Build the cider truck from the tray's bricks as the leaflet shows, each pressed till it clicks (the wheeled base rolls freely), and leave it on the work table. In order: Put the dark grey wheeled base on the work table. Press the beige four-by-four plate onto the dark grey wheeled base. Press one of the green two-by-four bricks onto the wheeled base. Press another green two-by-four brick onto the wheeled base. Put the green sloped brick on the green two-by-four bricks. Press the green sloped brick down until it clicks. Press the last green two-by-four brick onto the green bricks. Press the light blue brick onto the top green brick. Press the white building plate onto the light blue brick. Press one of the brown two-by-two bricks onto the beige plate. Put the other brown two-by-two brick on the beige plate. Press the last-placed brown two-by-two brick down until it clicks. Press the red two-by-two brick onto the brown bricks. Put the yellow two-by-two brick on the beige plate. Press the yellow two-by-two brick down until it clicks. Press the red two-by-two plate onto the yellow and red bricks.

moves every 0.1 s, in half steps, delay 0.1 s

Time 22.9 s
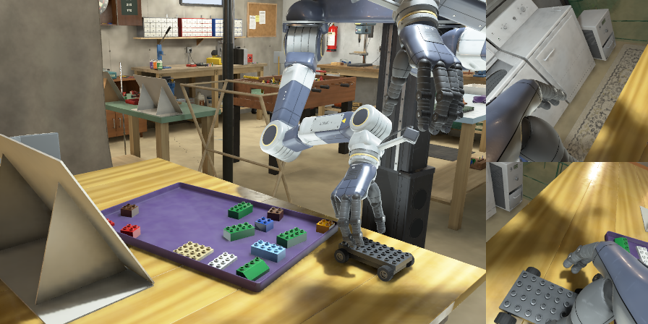C515 R560594467523594475428499431076t515501625i524592625m507592625r490540566l478539560e525574562 L562530429484599498481499598096t515512623i521394624m504394625r487393622l472396602e639505448

R460490506
R483494505
hold
hold
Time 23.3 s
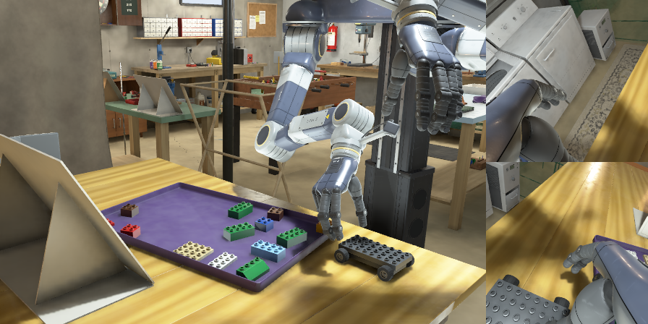C515 R553592468523594475428499431076t515501625i524592625m507592625r490540566l478539560e523574564 L562530429484599498481499598096t515512623i521394624m504394625r487393622l472396602e639505448

R501502502
Rm499499500
Rt500497500i498504500m499487497
Rt500492500i495509500m498465483
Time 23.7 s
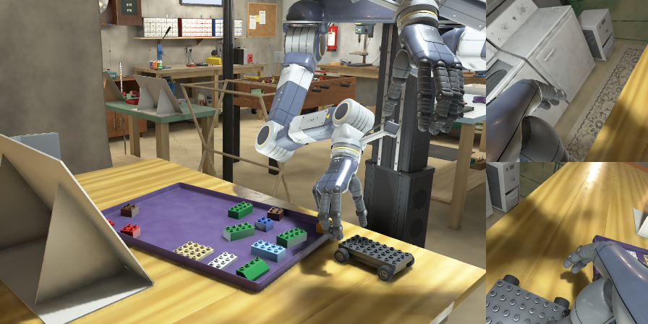C515 R553592468523594475428499431076t515501625i524593625m506592625r490540566l478539560e523574564 L562530429484599498481499598096t515512623i521394624m504394625r487393622l472396602e639505448

Rt500489499i494511499m499458463
Rt500490498i493508498m501467454
hold
hold
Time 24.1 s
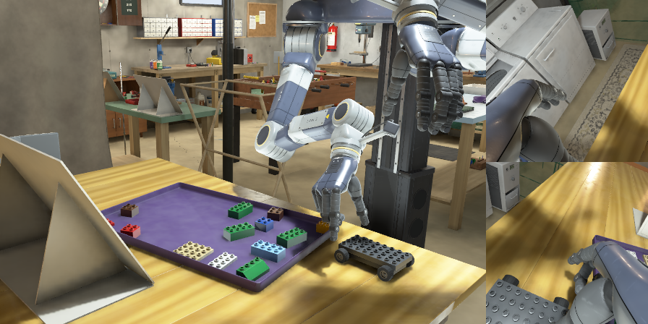C515 R553592468523594475428499431071t515489623i516605624m506545583r490540566l478539560e523574564 L562530429484599498481499598096t515512623i521394624m504394625r487393622l472396602e639505448

Rt500499500i500501500
Rm500500499
hold
hold
